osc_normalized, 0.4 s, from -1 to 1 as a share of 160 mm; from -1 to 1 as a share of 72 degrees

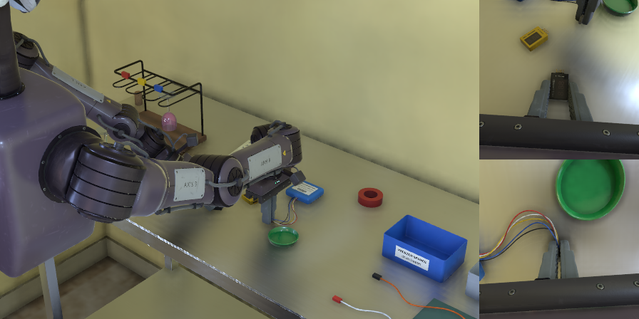R 645 -70 12, 0 0 -100, -100 -3 0, 4. L 602 73 16, 37 -61 -70, -86 -51 0, 24. Camera -547 -1046 1067, 64 58 -50, 66 -75 -1

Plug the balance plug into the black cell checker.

[0.014, 0.016, 0.087, 0.003, -0.003, 0.020, 0.99, -0.004, -0.017, 0.124, 0.051, -0.040, -0.007, 1.00]
